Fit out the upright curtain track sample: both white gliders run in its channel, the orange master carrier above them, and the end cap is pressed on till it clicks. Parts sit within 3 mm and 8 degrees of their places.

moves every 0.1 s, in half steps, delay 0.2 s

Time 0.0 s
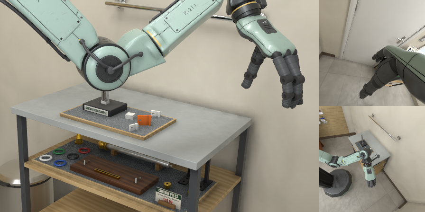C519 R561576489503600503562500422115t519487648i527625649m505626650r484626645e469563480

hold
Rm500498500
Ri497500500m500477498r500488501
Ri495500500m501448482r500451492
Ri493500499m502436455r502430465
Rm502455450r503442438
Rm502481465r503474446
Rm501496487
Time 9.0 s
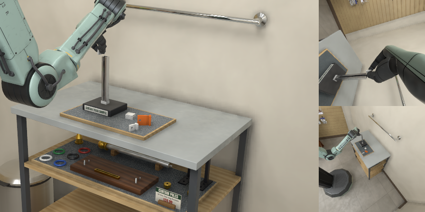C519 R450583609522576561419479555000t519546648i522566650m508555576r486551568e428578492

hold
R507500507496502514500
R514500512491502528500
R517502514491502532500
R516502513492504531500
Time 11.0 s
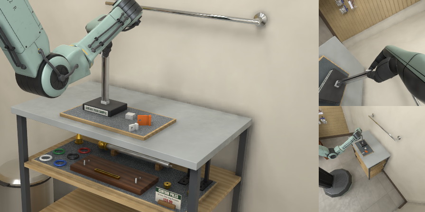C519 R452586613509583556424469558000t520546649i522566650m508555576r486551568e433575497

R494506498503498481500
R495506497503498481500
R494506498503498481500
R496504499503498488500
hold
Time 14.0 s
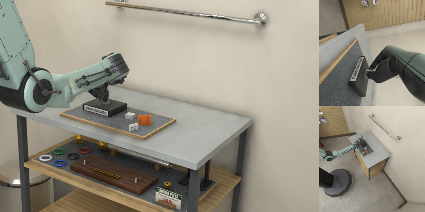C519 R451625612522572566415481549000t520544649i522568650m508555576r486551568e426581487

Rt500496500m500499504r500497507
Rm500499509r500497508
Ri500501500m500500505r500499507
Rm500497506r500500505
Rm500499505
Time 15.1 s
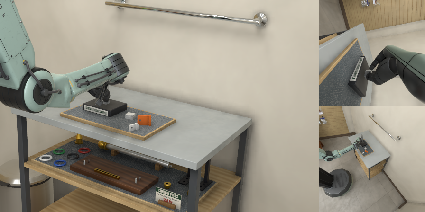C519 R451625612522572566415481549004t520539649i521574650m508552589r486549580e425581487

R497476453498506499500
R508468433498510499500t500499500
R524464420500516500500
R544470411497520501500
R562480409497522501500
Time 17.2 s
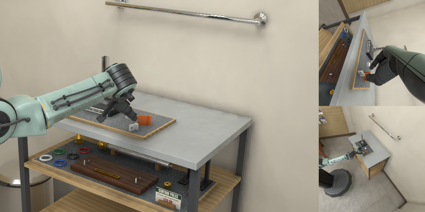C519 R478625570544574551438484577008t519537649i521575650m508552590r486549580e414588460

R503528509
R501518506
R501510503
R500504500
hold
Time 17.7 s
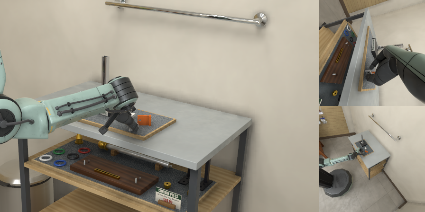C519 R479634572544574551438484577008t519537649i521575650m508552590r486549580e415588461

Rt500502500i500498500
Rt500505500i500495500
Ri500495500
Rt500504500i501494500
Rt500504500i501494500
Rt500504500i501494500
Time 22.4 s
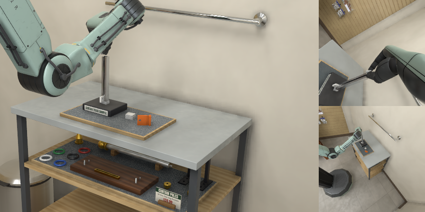C519 R452584613501583555428463558000t519544648i522564650m508554576r486552567e434574498

R500506500
R500506500
R500504500
R503502499
R503502499499500497500
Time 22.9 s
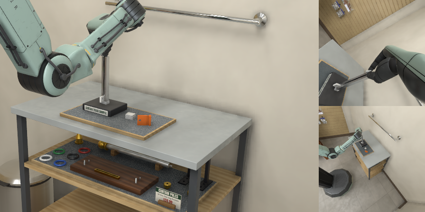C519 R452585613501583555428463558000t519544648i522564650m508554576r486552567e434574497

R503502499
R498502499500500493500
R496502499500500488500
R493502500502500487500
R493502500502500487500
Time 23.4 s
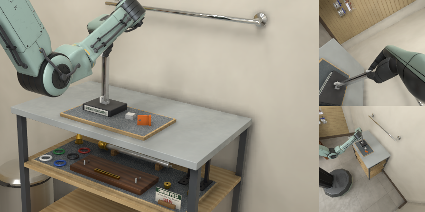C519 R452586613505583555426466558000t519544648i522564650m508554576r486552567e433575497

R494504498502498482500
R494506498503496481500
R494508498505498482500
R494506498505498482500
R497504498503498488500
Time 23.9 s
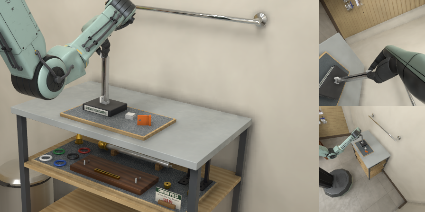C519 R451587613517580557421477556000t519544648i522564650m508554576r486552567e430576495

hold
hold
R500506500503500499500
R499514497
R499536497506500499500
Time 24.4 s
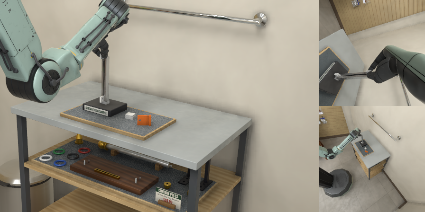C519 R451588613522578559419481555000t519544648i522564650m508554576r486552567e428577494

R499556497506500499500
R499572497
R500580500
R500584500
R498580499501500498500
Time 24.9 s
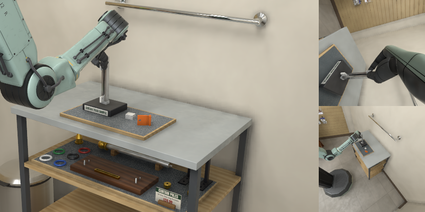C519 R451599612523576561418480554000t519544648i522564650m508554576r486552567e426580490

R499564497
R501546498
R500528500
R500514500
hold
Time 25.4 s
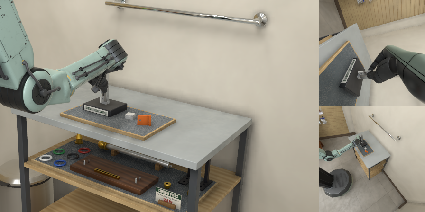C519 R451619612523575562418480554000t519544648i522564650m508554576r486552567e425581487

R500500500t502507498i501494498
Rt500502499i500498499
Rt500499500i500501500
hold
Rt500499500i500501500
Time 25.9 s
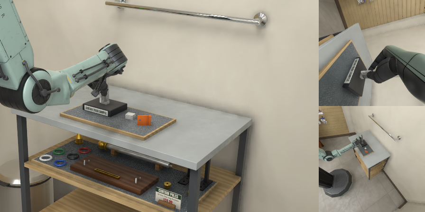C519 R451620612523575562418480554000t519544648i522565650m508554576r486552567e425581487

Rt500499500
Rt500497500i499503500
Rt500495500i499507500m500499503r500499503
Rm500497505r500499506
Rt500498500m500499508r500499506
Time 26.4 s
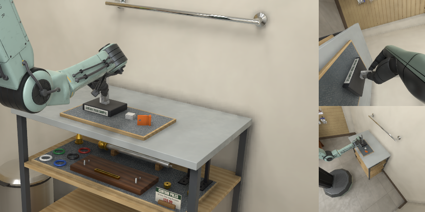C519 R451620612523575562418481554001t519541648i522568650m508554576r486552567e425581487

Rt501501500m500500505r500499507
Rm500500503r500499506
Rt500501500m500500503r500498505
hold
Rm500500503
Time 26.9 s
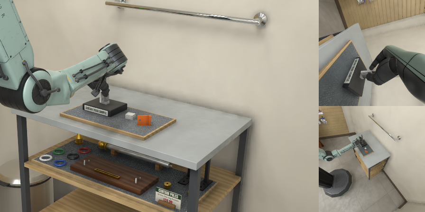C519 R451620612523575562418481554004t520539648i521573650m508552584r486549578e425581487

Rm500500503
R498498496
R495494490m499501502
R495488478500504500500
R500480467500512500500t500498500i500502500
R510474456499522502500
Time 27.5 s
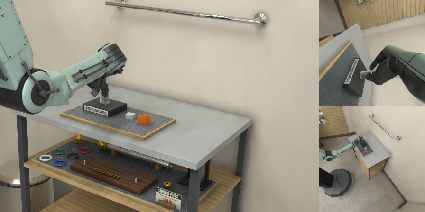C519 R450619611523575562418480554005t519539648i521573650m508552589r486548579e424582485

R522470448497532501500t500498500
R542474446497542498500
R559480450497550498500
R570490455497552501500
R577502459497554501500
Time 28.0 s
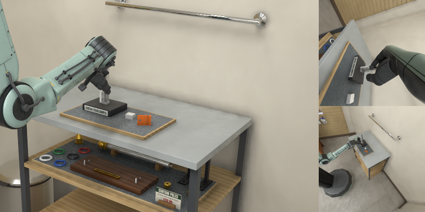C519 R458612597540576551437482576008t519537648i521575650m507553590r486548579e417586471

R580512466496554499500
R578520472496552499500
R566526479497546501500
R553528485498538499500
R537524491498526499500
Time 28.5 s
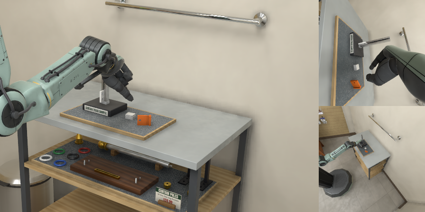C519 R479615586557579524481484597008t519537648i521575650m507553590r486548579e415587469

R519518496498516499500
R508510498
hold
hold
hold
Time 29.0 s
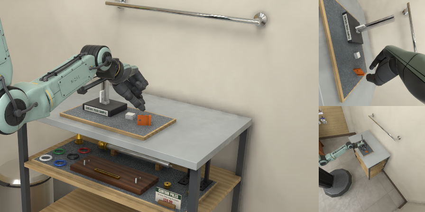C519 R486619583560579513498484599008t519537648i521575650m507553590r486548579e416587470

R501514503500502500500
R501528506
R500540507
R502546508
R503542507
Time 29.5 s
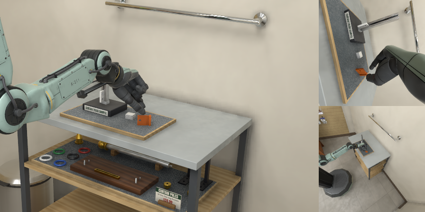C519 R486625584560579513499485599008t519537648i521575650m507553590r486548579e416587471

R502532504
R501522503
R499514502
hold
hold
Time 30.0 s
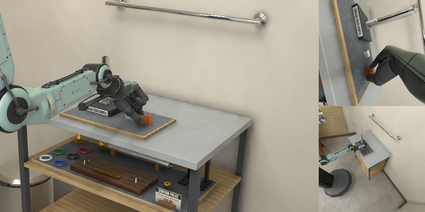C519 R487633586560579513499485599008t519537648i521575650m507553590r486548579e417586472

Rt500502500i500498500
Rt500505500i500494500
hold
Rt500504500i500494500
Rt500504500i501494500
Rt500504500i501494500
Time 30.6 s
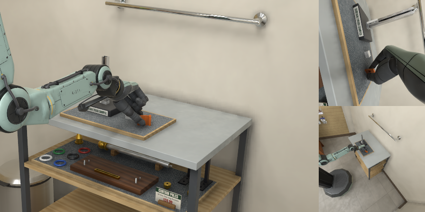C519 R487633586560579513499485599001t519541648i521570651m507553590r486548579e416586472

Rt500504500i501495499
Rt500501500
Rt501505498i501493497m501500498r500501498
Rt501508497i501491497m501500496r500500496
hold
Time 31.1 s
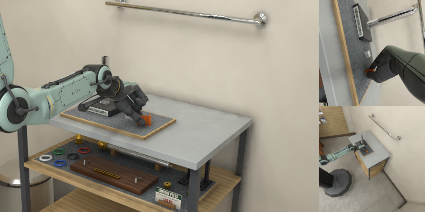C519 R487633586560579513499485599000t519543649i522565650m508553589r486548579e416586472

Rt501509498m500500496r500500497
Rm500500496r500500497
Rm500500496r500500497
Rm500500496r500501497
Rm500500496r500501497
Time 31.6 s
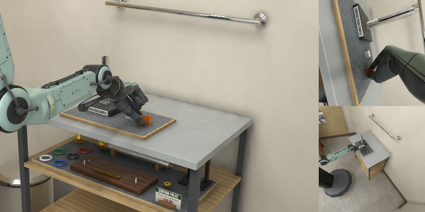C519 R487633586560579513499485599000t519544649i522564651m508553582r486548573e416586472

R500494500
R499486502500498500500m500500497r500501497
R491470503500492500500
R482450505500486500500m500501498r500501498
R467428510501478503500
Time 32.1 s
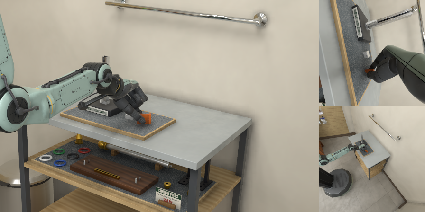C519 R486630586560579515496485599000t519544649i522565651m508553577r486550569e416586471

R451412516501468503500m500501499r500502499
R438408522501460503500
R430408526501456506500
R427408531501454506500
R425412534499450504500
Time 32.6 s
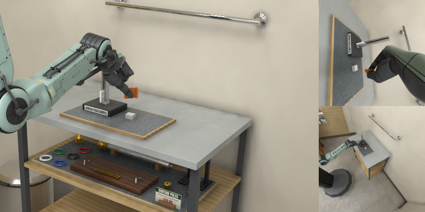C519 R471607591551580533467483593000t519544649i522565651m508554576r486552567e417586472

R425418542499448504500
R433426547498450506500
R447440549498456506500
R462456544498462506500
R478474533499474504500
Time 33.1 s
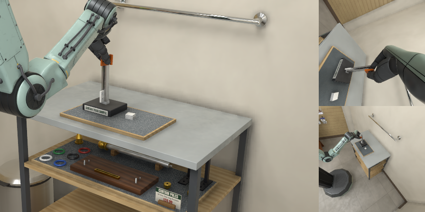C519 R452586604530581551430482569000t519544649i522565651m508554576r486552567e424581488

R490486522501486503500
R496494509
R499498502499498502500
hold
hold
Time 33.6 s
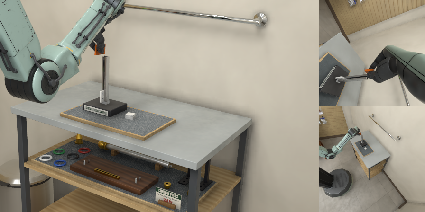C519 R449583609521582554422481560000t519544649i522565651m508554576r486552567e428577495

R507500507496500514500
R515498514491500528500
R519498515491502532500
R517500514490504529500
R512502508495502518500
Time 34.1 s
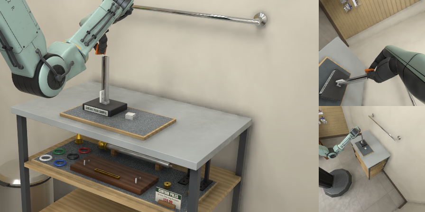C519 R450583611510586550425473561000t519544649i522565651m508554576r486552567e431575497

R504502505
R499504502500500500500
R500504500
R500506500
R500506500
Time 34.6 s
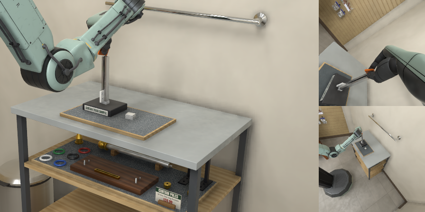C519 R452584612501588547429467563000t519544649i522565651m508554576r486552567e435572500

R501504498
R503502499501500498500
R503502499
R503502499501500496500
R500502500500500493500
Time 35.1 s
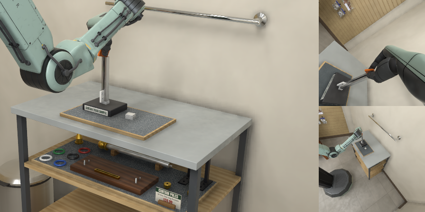C519 R452585612502588548429467563000t519544649i522565651m508554576r486552567e435573500

R496502499500500488500
R493504500502500487500
R493504500502500487500t502508497
R494504498502498482500
R494506498503496481500
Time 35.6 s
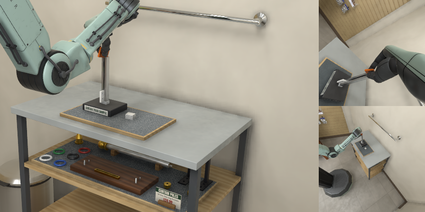C519 R451586612511587548426474562000t519544649i522565651m508554576r486552567e432574499

R492508497503498481500
R494506498505498482500
R496502499503498488500
R498500499
hold
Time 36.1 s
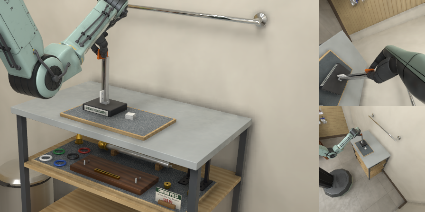C519 R450587612523582551421485560000t519544648i522564651m508554576r486552567e429576497

hold
R500506500503500499500
R499512497506498499500
R501528496507498497500
R499546497508498496500
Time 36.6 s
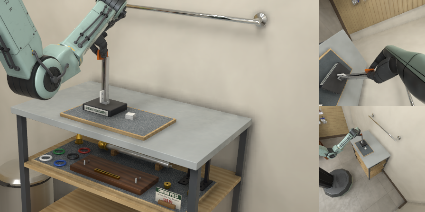C519 R450588612524581553421485559000t520544648i522564651m508554576r486552567e428577496

R498564499
R498572499
R500572500
R501568498
R501554498
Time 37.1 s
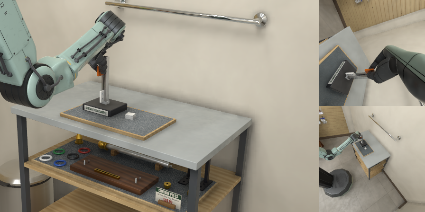C519 R450605612525579556420484558000t520544648i522564651m508554576r486552567e426580490

R500538500
R500522500
R498512499
hold
Rt501506498i501494498
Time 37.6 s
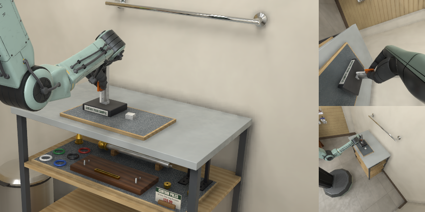C519 R450614612525579556420484558000t520544648i522564651m508554576r486552567e425580489

Rt500502499i500498499
Rt500499500i500501500
hold
Rt500499500i500501500
Ri500501500
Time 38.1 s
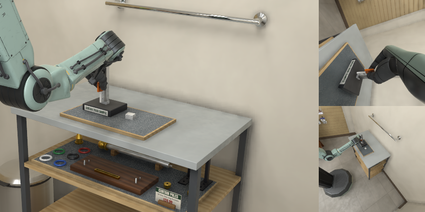C519 R450615611525579556420484558000t519543648i522566651m508554576r486552567e425580489

Rt500497500i499503500
Rt500495500i499507500m500499503r500498503
Rm500498505r500497507
Rt500498500m500499509r500497508
Rm500500506r500498507
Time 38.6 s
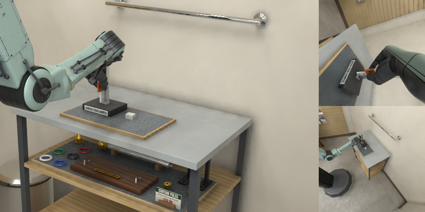C519 R450615611525579556420484558005t519538648i521572650m508553579r486550571e425580489

Rt501501501m500500503r500499505
Rt500501500m499500503
Rr500500502
Rt500501500m500500503
Rm500500503
R497498493
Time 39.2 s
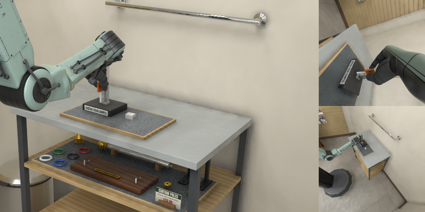C519 R450615611525579556420484558005t519539648i521573651m508552587r486548579e425580489

R494494487500498500500
R495486471500496500500
R501478455498494499500t500499500i500501500
R521484442497490498500t500496500i499504500
R546494441495486497500t500492500i499507500
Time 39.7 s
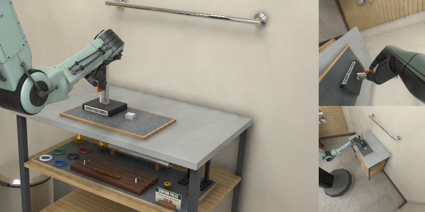C519 R449612605524579556418485556005t519539649i521574651m508552590r486548579e424582484

R573514454493482496500t500490500i499510500
R594534470492480495500t500491500i499509500
R591546488493482496500
R577548500493486496500
R552538505495492497500
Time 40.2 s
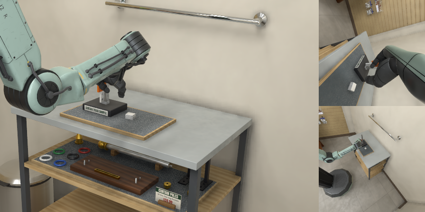C519 R468617595518581556410490542022t519527649i520585651m508552590r486548579e434579487

R530524505497496498500i500500499
R513512502498498499500
R504502501
hold
hold
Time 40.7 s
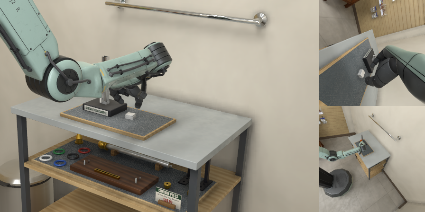C519 R476623595516582555408493538023t519527649i520585650m508552590r486548579e441575492

R499510504
R500520507
R502530511
R503538514
R502536511
R502526508
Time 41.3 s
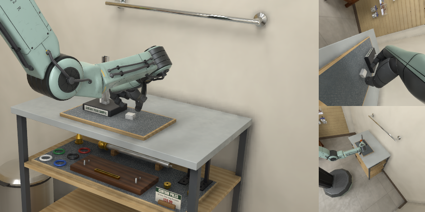C519 R476629597516582555408493538023t519527649i520585650m508552590r486548579e442573494

R501518506
R501510503
hold
Rt501500500
hold
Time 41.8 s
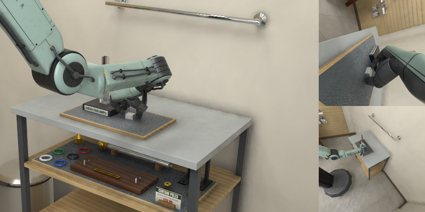C519 R477634599516582555408493538023t519527649i520585650m508552590r486548579e443572495

Rt501504500i500498500
Rt501505500i500497500
Rt501505500i500497500
Rt501505500i500497500
Rt501505500i500496500
Rt501505500
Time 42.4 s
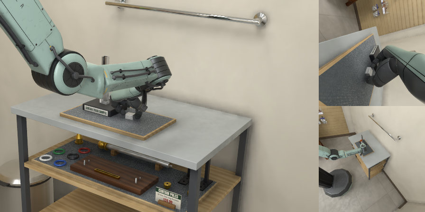C519 R477634599516582555408493538017t518531649i520582650m508552590r486548579e443572495

Rt501505500i500496500
Rt501505500i500496500
Rt501501500i500501500
Rt502508498i501493498m500500499r500500499
Rt502516495i502485496m500500496r500500496
Rt502512496i502488497
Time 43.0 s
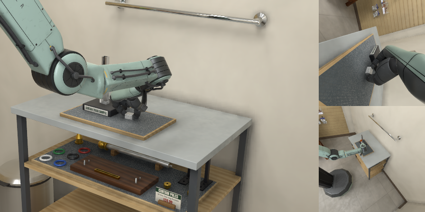C519 R477634599516582555408493538011t518536649i520580650m508552590r486548579e443572495

Rt501509498i501491498m500500496r500500496
Rm500500496r500500497
Rm500500496r500500497
Rm500500496r500501497
Rm500500496r500501497
